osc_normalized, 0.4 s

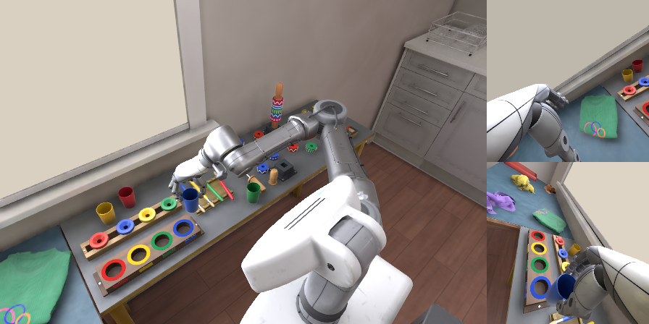R 546 -111 171, 0 -1 -100, 69 72 -1, 44, tips 14 20 134, 25 80 136, 6 80 135, -11 47 60. L 548 422 338, 0 0 -100, -100 0 0, 104, tips 9 10 133, 25 -112 135, 7 -113 135, -11 -113 131. Base. Camera 21 223 895, 49 -53 -69, -71 -70 3

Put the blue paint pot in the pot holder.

[0.026, 0.250, -0.294, -0.003, -0.003, 0.183, 0.43, 0.000, 0.000, 0.000, 0.000, 0.000, 0.000, 0.000, 0.000, 0.000, 0.000, 0.000, 0.000, 0.000, 0.003, -0.001, 0.000, 0.000, 0.000, -1.00, 0.000, 0.000, 0.000, 0.000, 0.000, 0.000, 0.000, 0.000, 0.000, 0.000, 0.000, 0.000, 0.000, 0.000, 0.000]
